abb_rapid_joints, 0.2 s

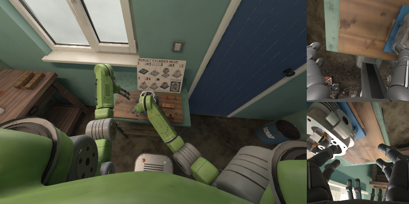R joints -43 -18 58 71 149 98 40, 455 139 149, 37 31 -88, -85 50 -18, 85, tips 18 -51 147, 18 50 147, -18 50 147, -18 -50 147. L joints 14 -15 87 34 132 131 -143, 508 309 181, 3 1 -100, 16 -99 -1, 126, tips 19 83 142, 18 -82 142, -18 -82 142, -18 82 142. Torso joints 827. Base. Head 5 58. Camera 102 8 810, 53 5 -85, 9 -100 0
T_ROB_R: MoveAbsJ [-42.6,-18.1,57.8,70.8,148.6,98.2,40.5], vmax, fine, tool0;
T_ROB_R: g_MoveTo 84.7;
T_ROB_R: Set_thumb [18.1,-50.9,147.1];
T_ROB_R: Set_index [18.4,49.8,147.2];
T_ROB_R: Set_middle [-18.4,50.2,147.3];
T_ROB_R: Set_ring [-18.4,-50.2,147.0];
T_ROB_L: MoveAbsJ [14.4,-14.8,86.7,34.3,132.0,131.1,-143.2], vmax, fine, tool0;
T_ROB_L: g_MoveTo 126.1;
T_ROB_L: Set_thumb [18.7,82.5,141.7];
T_ROB_L: Set_index [18.4,-82.4,141.5];
T_ROB_L: Set_middle [-18.4,-82.3,141.8];
T_ROB_L: Set_ring [-18.4,82.2,141.7];
Set_torso [827.5];
Set_base [0.0,0.0,0.0];
Set_head [5.1,58.0];

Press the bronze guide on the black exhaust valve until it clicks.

T_ROB_R: g_MoveTo 115.5;
T_ROB_R: Set_thumb [18.1,-67.4,147.1];
T_ROB_R: Set_index [18.4,68.8,146.7];
T_ROB_R: Set_middle [-18.4,69.2,146.8];
T_ROB_R: Set_ring [-18.4,-69.2,146.5];
T_ROB_L: Set_thumb [18.3,81.6,142.3];
T_ROB_L: Set_index [18.4,-82.4,141.9];
T_ROB_L: Set_middle [-18.4,-82.8,141.0];
T_ROB_L: Set_ring [-18.4,82.5,141.7];
Set_base [0.0,0.2,0.0];
Set_head [5.2,58.0];
